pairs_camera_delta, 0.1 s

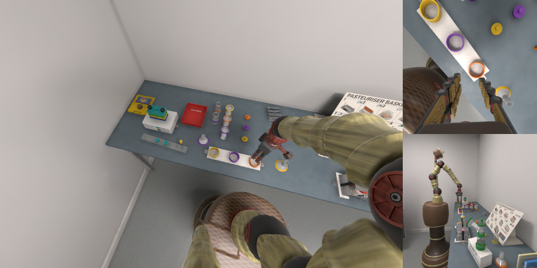R 297 109 761, 2 47 88, 76 -58 30, 40. Base. Camera 892, 0 -47 -88

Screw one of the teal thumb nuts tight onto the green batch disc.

position x=-58 y=-12 z=+8 rotation rx=-0.1 ry=-2.0 rz=-1.8 | base forward=+0 left=+0 turn_left=+0.0
